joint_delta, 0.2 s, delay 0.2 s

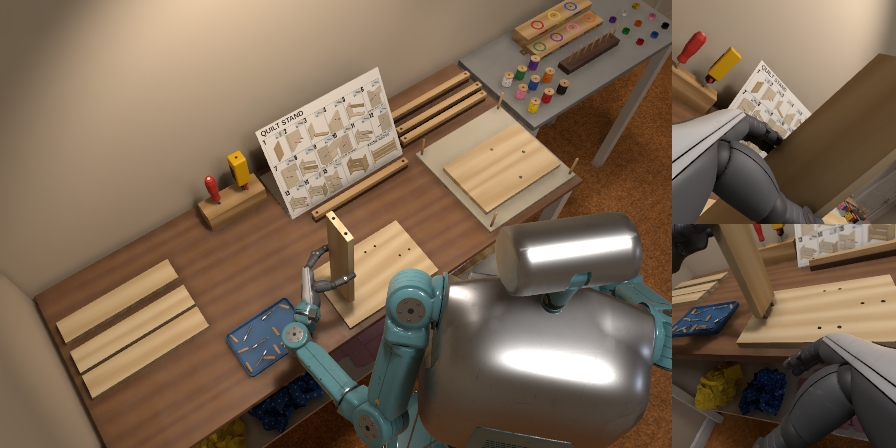R joints 46 6 -105 92 -139 27 -100, 158 193 873, -67 46 -58, 69 67 -27, 96, tips 15 -12 123, 21 104 125, 4 107 125. L joints -36 0 54 108 125 -59 -6, 236 422 1027, 71 -71 1, -71 -71 1, 84, tips 17 1 125, 21 -97 126, 4 -98 126. Torso joints 411. Base. Camera -446 277 2397, 50 11 -86, 18 -98 -2

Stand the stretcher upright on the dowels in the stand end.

R500500500500501500500499t500501500i500502499m500500500 L501503497501496505506485t500460497i499528500m500513500 B500500500
